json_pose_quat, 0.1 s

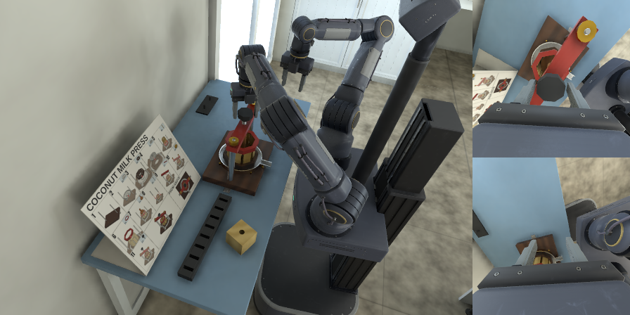R 257 -282 269, -1 0 -100, -95 31 1, 59. L 403 -79 253, 0 0 -100, -94 -35 0, 64. Base. Camera 303 865 1005, 9 -69 -72, -98 -19 7
{"right": {"position": [0.257, -0.282, 0.269], "rotation": [0.002, 0.587, -0.810, -0.002], "gripper": 0.059}, "left": {"position": [0.403, -0.079, 0.253], "rotation": [0.001, -0.822, 0.569, 0.001], "gripper": 0.064}, "base": [0.000, 0.000, 0.000]}

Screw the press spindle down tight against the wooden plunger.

{"right": {"position": [0.256, -0.282, 0.269]}, "left": {"position": [0.402, -0.080, 0.253], "rotation": [0.005, -0.934, 0.357, 0.000]}, "base": [0.000, 0.000, 0.001]}
